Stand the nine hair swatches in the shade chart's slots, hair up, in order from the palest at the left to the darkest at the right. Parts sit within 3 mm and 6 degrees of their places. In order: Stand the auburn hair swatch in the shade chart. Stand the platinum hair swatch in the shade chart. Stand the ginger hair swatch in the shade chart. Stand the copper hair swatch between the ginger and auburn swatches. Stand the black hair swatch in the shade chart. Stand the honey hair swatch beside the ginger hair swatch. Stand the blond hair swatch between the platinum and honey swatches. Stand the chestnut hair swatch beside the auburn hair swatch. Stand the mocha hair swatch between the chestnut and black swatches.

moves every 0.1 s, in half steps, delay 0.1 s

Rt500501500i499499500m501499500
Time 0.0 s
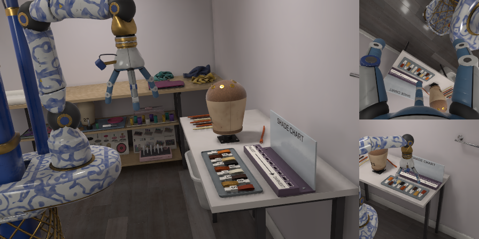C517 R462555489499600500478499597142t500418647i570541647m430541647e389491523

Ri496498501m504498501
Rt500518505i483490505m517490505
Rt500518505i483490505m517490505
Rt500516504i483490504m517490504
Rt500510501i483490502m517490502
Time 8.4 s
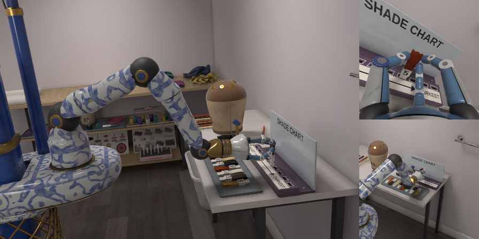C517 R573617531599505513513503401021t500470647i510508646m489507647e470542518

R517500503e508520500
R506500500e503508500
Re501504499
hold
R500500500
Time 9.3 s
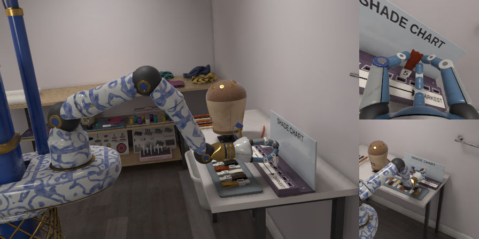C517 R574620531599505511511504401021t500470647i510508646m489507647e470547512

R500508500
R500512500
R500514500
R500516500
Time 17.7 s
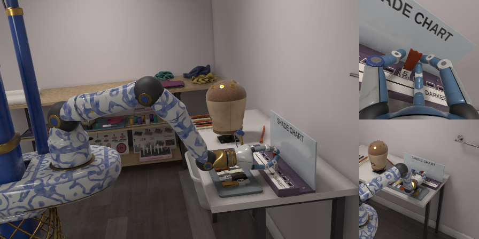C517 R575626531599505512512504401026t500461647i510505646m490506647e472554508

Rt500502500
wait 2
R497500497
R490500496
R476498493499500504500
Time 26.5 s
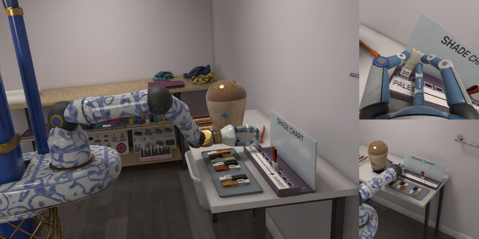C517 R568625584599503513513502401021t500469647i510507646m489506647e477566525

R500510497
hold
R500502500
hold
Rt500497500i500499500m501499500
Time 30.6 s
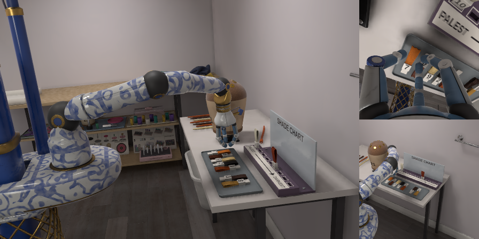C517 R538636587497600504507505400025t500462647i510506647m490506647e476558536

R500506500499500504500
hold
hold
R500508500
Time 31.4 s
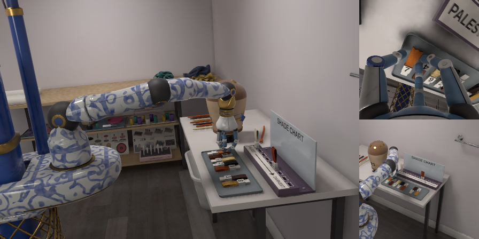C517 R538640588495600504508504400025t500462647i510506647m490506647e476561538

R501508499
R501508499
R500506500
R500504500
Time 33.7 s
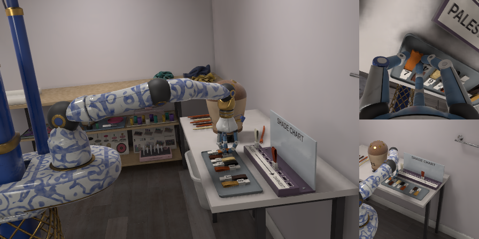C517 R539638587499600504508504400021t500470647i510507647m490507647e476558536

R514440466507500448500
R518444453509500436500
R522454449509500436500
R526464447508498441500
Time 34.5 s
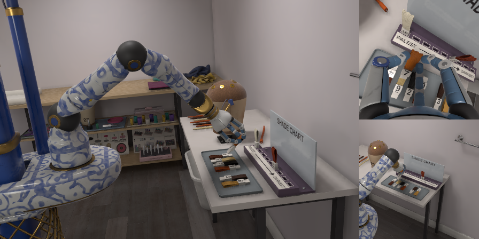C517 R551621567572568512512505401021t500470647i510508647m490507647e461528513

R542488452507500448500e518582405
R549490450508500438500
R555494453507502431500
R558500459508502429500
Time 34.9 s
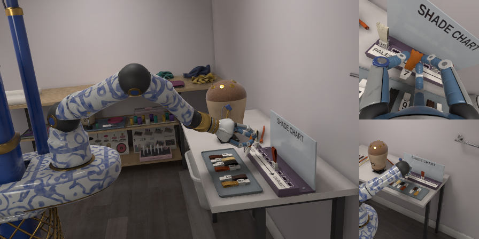C517 R564618556596525514514504401021t500470647i510508647m490507647e465549495

R551504471507502445500
R538506484504502467500
R525504494501502484500
hold
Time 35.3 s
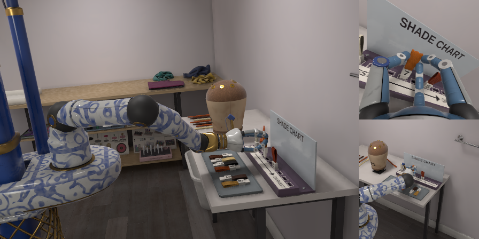C517 R571618553599505514514503401021t500470647i510508647m490507647e468566493

R504500499500500497500
hold
hold
R499506501501504499500
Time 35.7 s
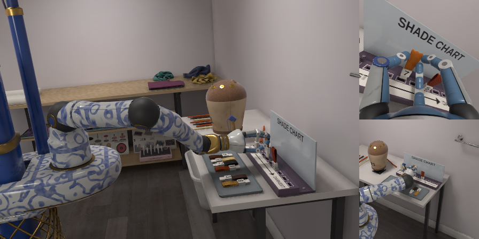C517 R571618553599504514514503401021t500470647i510508647m490507647e468567493

R499512501503506497500
R500514500503504497500
R500514500
R501514499
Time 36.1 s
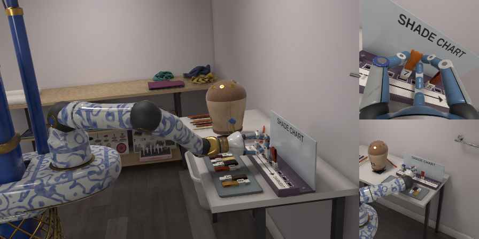C517 R571621553599502512511505401021t500470647i510508647m490507647e469571494

R501516499
R499518499
R499518499
R501510499
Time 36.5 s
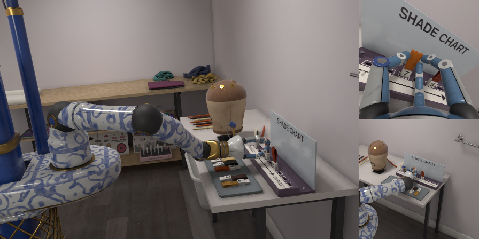C517 R571625553599502511511505401021t500470647i511508647m490507647e469573495

hold
hold
Rt500497500m500499500
Rt500498499i499496499m499498500
Rt500498499i498495498
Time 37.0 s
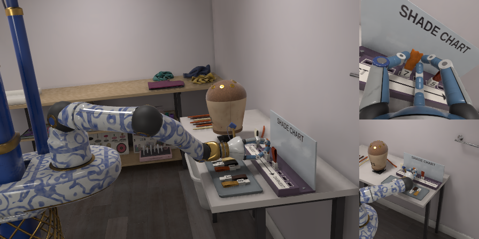C517 R571625552599502511511505401022t500468647i511507647m490506647e469574495

Rt500498499
Rt500497500m499499500
Rt500496500i498500499m500501500
Rt500495500i498502500
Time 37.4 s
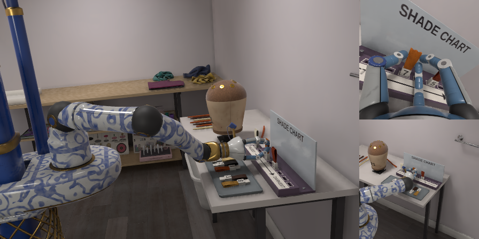C517 R571626552599502511511505401023t500464646i510503646m489505647e469574495

Ri500503501
Rt500499500
Rt500502500i501501501
hold
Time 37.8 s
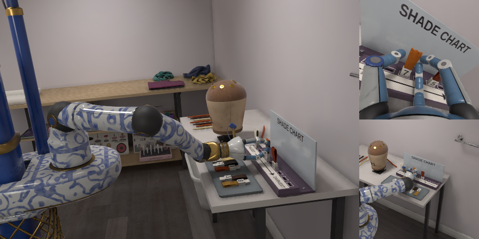C517 R571625552599502511511505401025t500461647i509506647m490506647e469574495

Ri501500500
R499500499
R496500496
R491500494
R477500495500500503500
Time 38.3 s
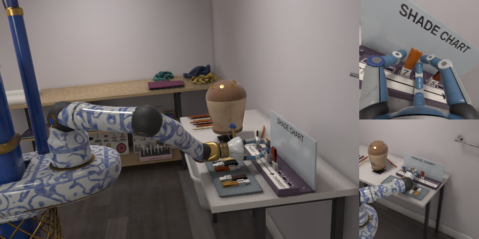C517 R570626552599502511511505401025t500462647i510506646m490506647e469573494

R465498496493500507500
R452492498465498521500
R443490498437494536500
R446488498420486539500
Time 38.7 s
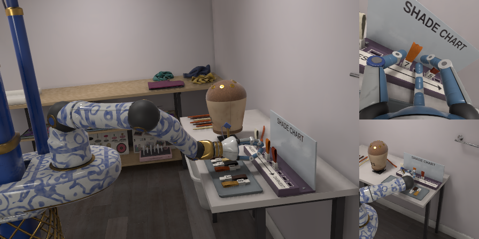C517 R562625551598516511513488402025t500462647i510506646m490506647e466557494

R455488500411478536500
R462490502410470535500
R465492504411462536500
R463496506414456536500
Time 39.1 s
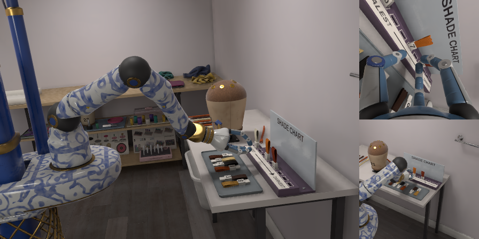C517 R552625551588547509540438433025t500462647i510506646m490506647e461528512

R465498507420450536500
R465500507424444537500
R465502510430440537500
R466504512435434537500
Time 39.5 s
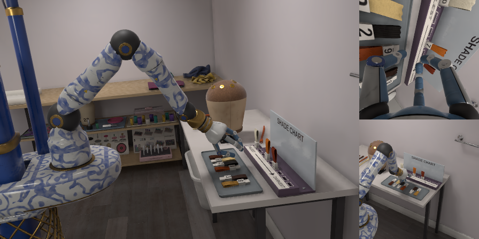C517 R542627552566575505575434506025t500462647i510506646m490506647e452515535

R468506510438428537500
R468508507442424539500
R469512506449422540500
R475516503456418541500
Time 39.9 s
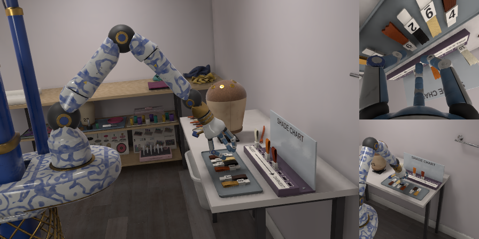C517 R534629554540591502565470570025t500462647i510506646m490506647e450515552

R476518502462414541500
R477518503469414540500
R480518500478420537500e532534493
R484520499486440528500
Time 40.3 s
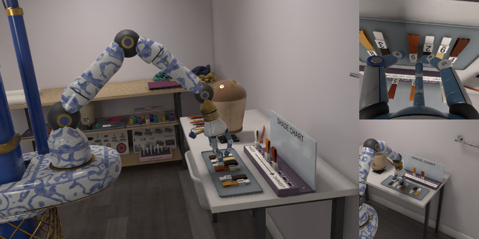C517 R529633554515599497520500598025t500462647i510506646m490506647e456521551

R492520500493464518500
R497512500497484509500
hold
hold
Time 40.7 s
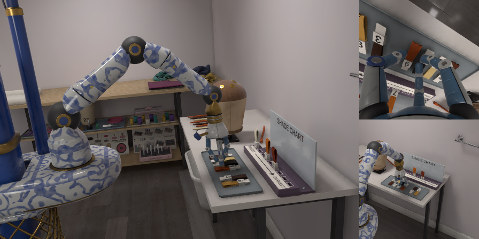C517 R527636554504600495495505600025t500462647i510506646m490506647e459525550

hold
R496516496501500499500
R491530492
R494526494
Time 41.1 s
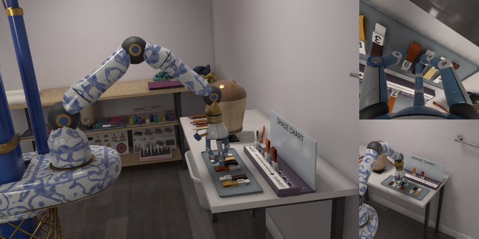C517 R526639553505600496495504600025t500462647i510506646m490506647e459526550

R497516500
R500508500
R500506500
R500508500
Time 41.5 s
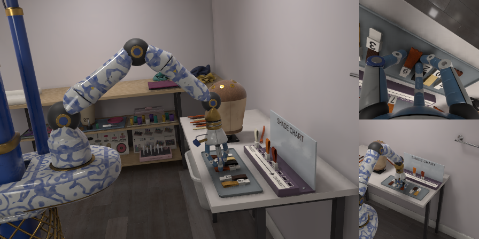C517 R526642553505600496495504600025t500462647i510506646m490506647e460527550

R500508500
R500504500
hold
Ri500500501
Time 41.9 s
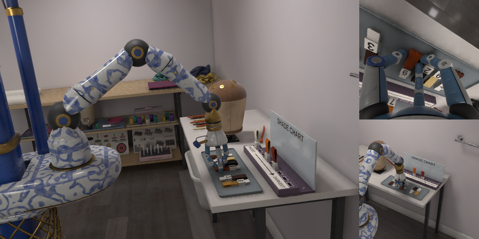C517 R526643553505600496495504600025t500462647i509505646m490506647e461527550

Ri500499501
Rt500502501
Ri501500501
Rt500502501i502501501
Rt500504500i503501501
Rt500504500
Rt500504500
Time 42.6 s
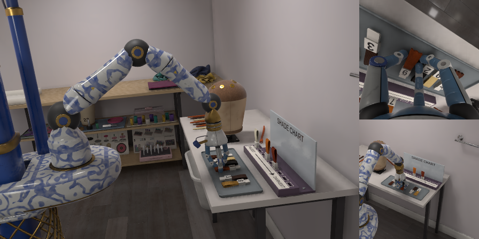C517 R526643553505600496495504600022t500466648i509505646m490506647e461527550

Rt500504500i503501501
Rt500505499
Rt500506499
Rt500506498i503501501m500499500
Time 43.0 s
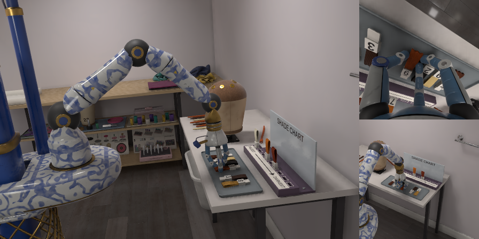C517 R526643553505600496495504600021t500468648i510506646m490507647e461527550

Rt500506499m500498500
Rt500506498m500497499
Ri502499501m501496499
R500500500i502498501
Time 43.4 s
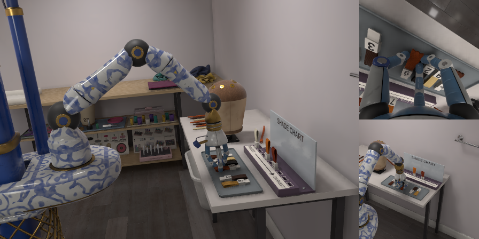C517 R526643553505600496495504600021t500469647i510507646m490507647e461527550

R500484500501500499500
R504466499503504491500
R514454497510530473500t500504500m500499500
R527450496519558457500i501498500
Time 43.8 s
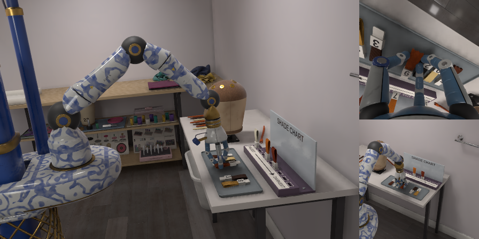C517 R529636553518598499511499599021t500469648i511507647m490507647e456522549

R532454493528576455500
R535462490536582457500t500507498i500498500
R537468488544580459500
R538472487551578463500
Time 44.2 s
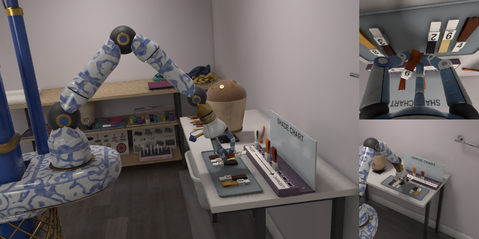C517 R536628551547588504556467576021t500470648i511507648m490508647e450514547

R541474484556574466500
R544476481562570466500
R544478481568564466500
R545478483573560466500
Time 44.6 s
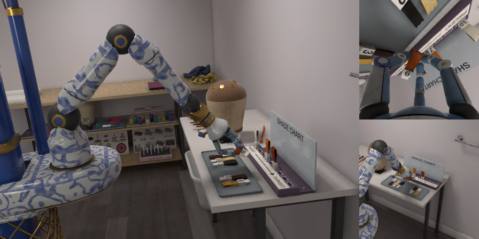C517 R546623547570571507569430516021t500471648i511508648m490508647e453516525

R548480483579554465500
R548484486583548467500
R545488486589542467500
R542494486592536467500
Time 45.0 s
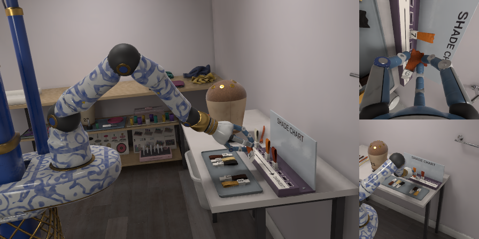C517 R556619544588546511544428447021t500471648i511508648m490508647e458534497

R541498487593530468500e506668385
R541502490595524470500
R542504491593516471500
R544506493586510473500
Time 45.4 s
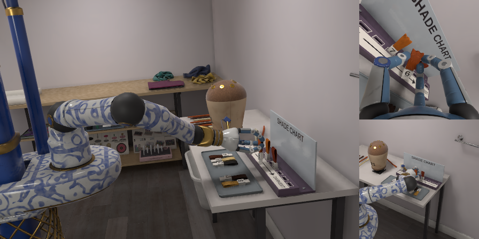C517 R567618542598515514516484403021t500471648i511508648m490508647e458569478

R540508494561506481500
R530506498531502488500
R516502501
R506502500
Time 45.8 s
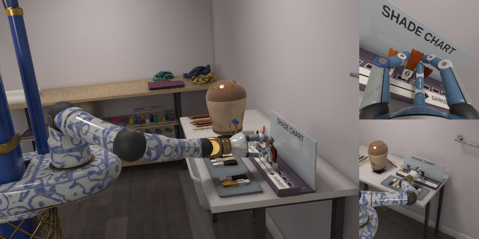C517 R573618542599505514514504401021t500471648i511508648m490508647e457587478

hold
R500500500
R500500500501500499500
R500504503507504499500
